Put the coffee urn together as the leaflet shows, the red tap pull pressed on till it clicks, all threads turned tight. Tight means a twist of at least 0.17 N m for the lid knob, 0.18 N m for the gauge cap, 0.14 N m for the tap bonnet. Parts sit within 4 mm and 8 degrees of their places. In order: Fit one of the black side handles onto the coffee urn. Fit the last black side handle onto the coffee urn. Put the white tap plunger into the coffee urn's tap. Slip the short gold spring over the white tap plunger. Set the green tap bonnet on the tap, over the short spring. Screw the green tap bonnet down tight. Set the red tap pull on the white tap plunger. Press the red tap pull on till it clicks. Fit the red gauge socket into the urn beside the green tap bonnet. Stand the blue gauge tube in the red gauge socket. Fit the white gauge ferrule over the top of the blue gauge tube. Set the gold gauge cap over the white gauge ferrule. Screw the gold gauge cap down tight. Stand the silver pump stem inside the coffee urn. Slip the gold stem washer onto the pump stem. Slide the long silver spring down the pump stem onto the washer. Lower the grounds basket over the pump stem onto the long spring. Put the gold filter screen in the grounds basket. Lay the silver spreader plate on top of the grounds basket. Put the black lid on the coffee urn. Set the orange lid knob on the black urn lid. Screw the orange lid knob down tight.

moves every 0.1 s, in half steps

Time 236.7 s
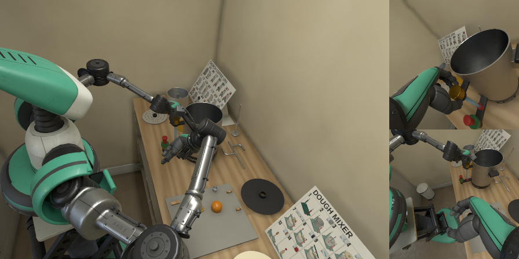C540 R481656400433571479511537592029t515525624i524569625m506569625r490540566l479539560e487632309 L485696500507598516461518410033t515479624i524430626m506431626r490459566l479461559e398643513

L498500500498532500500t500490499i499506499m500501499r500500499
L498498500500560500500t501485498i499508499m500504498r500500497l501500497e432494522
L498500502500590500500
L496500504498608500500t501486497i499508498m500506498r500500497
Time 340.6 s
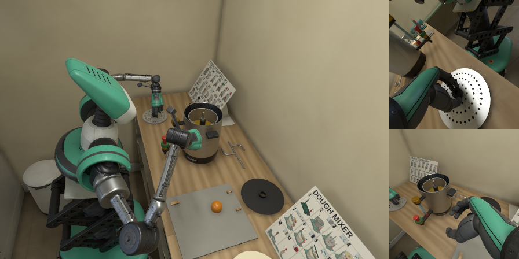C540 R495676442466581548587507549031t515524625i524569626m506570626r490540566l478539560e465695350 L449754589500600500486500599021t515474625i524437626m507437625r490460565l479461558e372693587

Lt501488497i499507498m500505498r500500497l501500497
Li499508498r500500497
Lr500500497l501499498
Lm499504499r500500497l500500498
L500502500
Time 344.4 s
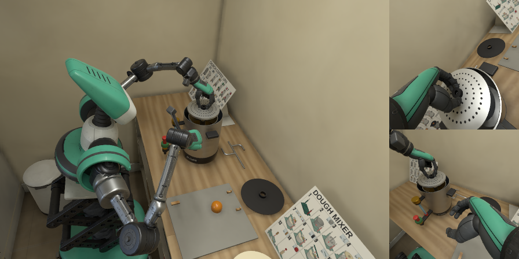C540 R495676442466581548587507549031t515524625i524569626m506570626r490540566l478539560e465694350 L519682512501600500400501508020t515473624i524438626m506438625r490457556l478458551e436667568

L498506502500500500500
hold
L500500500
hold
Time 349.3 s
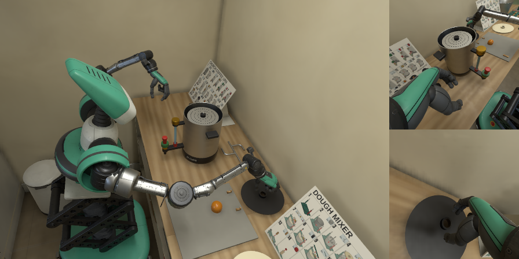C540 R593744440500600500600500501056t515511625i524582626m507583626r490540566l479539560e495707399 L459693544482590461402486513037t515480624i524427625m506427625r490460566l478461560e374689587

R502500500
hold
hold
hold
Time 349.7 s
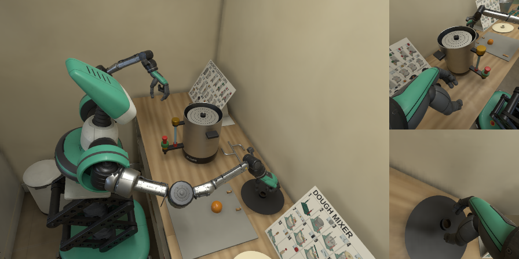C540 R594744440500600500600500502056t515511625i524582626m507583626r490540566l479539560e495707399 L459693544481590462402485513037t515480624i524427625m506427625r490460566l478461560e374688587

R500512498t500504500i500497500m500497500
R502528498t500506500i500495500m500494500
R502542500i500495500e498510500
R500542502t500505500i500495500m500494500
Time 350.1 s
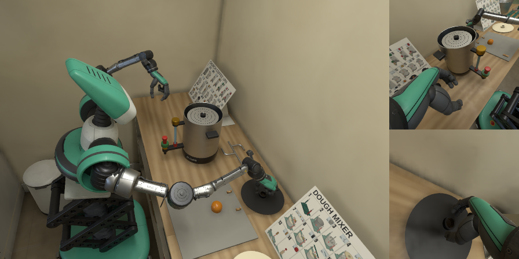C540 R594750440500600500600500502046t515517625i524577626m506577626r490540566l479539560e494708399 L459693544481590462402485513037t515480624i524427625m506427625r490460566l478461560e374689587

R500528498t500504500i500494500m500494500
R500512498t500504500i500494500m500494500
R500502500t500504500i500494500m500494500
Rt500505500i500494500m500494500
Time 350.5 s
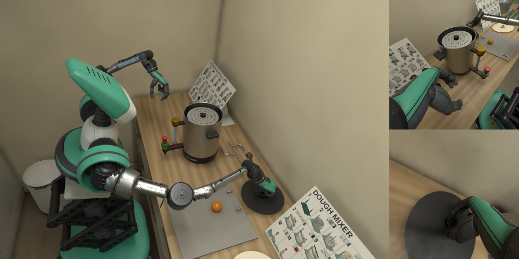C540 R594752440500600500600500501034t515521625i524570626m506569626r490540566l479539560e494709399 L459693544481590462402485513037t515480624i524427625m506427625r490460566l478461560e374689587

R498502500498500500500t500505500i500494500m500494500
Rt500501500i500494500m500499500
Rt500504499i499498499m500497499
Rt501512497i499496498m500495497r500501499l500501499
Rt501519496i499493498m499492497r500500497l501500497
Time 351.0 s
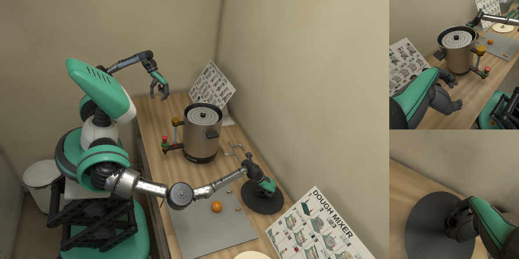C540 R594752440501600500600499502031t515522625i524567626m507568626r490540566l478539560e494709399 L459693544481590462402485513037t515480624i524427625m506427625r490460566l478461560e374689587

Rt501520495i499491498m499491497l501501497
Rr500500497
R502490500t501518495r500500497l501500498
R500468500r500500497l500500498
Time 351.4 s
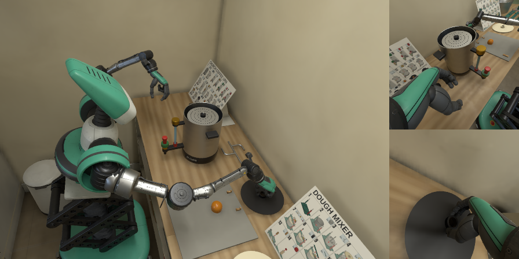C540 R594752440500600499600500501028t515524624i524567625m506567626r490540562l479540556e494709399 L459693544481590462402485513037t515480624i524427625m506427625r490460566l478461560e374689587

R498436506502496500500
R494406516502488500500r500500497l500500498
R486390532502476500500
R476384550502466502500r500501498l500501498 L498500500
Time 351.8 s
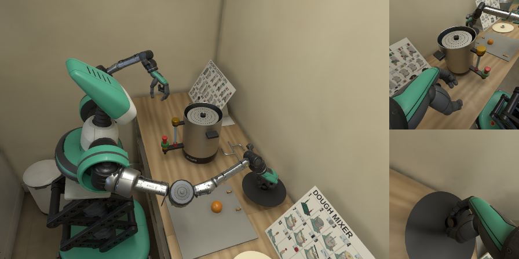C540 R593739442500600500600500507028t515524624i524567625m506567626r490540559l479540554e495704399 L459693544481590462402485513037t515480624i524427625m506427625r490460566l478461560e374689587

R468388562502460502500
R464390568504460502500e506452520
R460392566504462502500r499501499l500501499e504452522
R454392566504466502500e504452526
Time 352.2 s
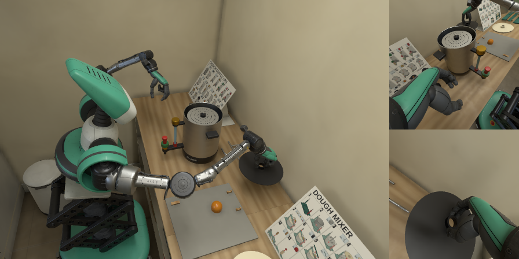C540 R586715455499600502593500536028t515524624i524567625m506567626r490541557l478541552e496695402 L459693544481590462402485513037t515480624i524427625m506427625r490460566l478461560e374688587

R448398568502468502500e502456532
R444400570502470500500r500501499e500456532
R438404570502472500500e498458532
R432410570502474500500e496460530
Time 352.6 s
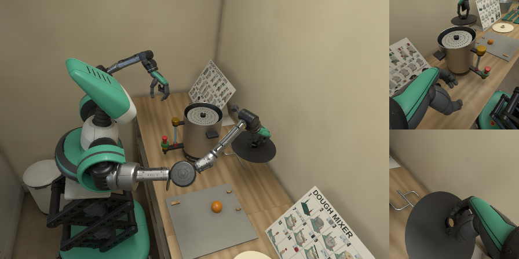C540 R576697468499600503585500553028t515524624i524567625m506567626r490542556l478542552e497686409 L459693544481590462402485513037t515480624i524427625m506427625r490460566l478461560e374688587

R426420572502474502500
R420426573502474500500
R413436575500476500500
R407446575500476498500
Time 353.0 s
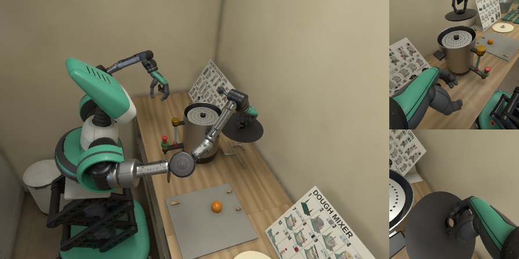C540 R559680484498600503573499569028t515524624i524567625m506567626r490542556l478542551e496680415 L459693544481590462402485513037t515480624i524427625m506427625r490460566l478461560e374688587

R401458577500476500500
R397468577500476500500
R395476577498476498500e494490532
R393486577498474498500e494494532
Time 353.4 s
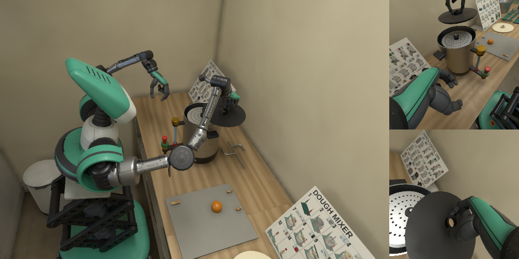C540 R541674498499600502562499578028t515524624i524567625m506567626r490542556l478542551e495678421 L459693544481590462402485513037t515480624i524427625m506427625r490460566l478461560e374688587

R398498573498474498500e494500532
R404512569498476498500e494508528
R426528552498482498500e498508512
R458546528e504516492
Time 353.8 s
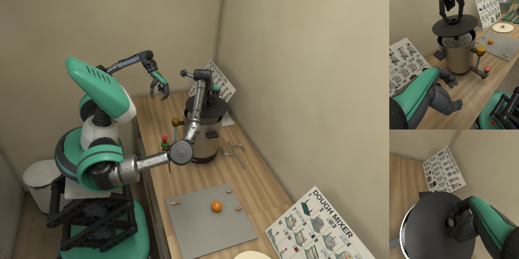C540 R522675512501600500548499588028t515524624i524567625m506567626r490542556l478542551e494679426 L459693544481590462402485513037t515480624i524427625m506427625r490460566l478461560e374688587

R488542508
R500524498
hold
hold
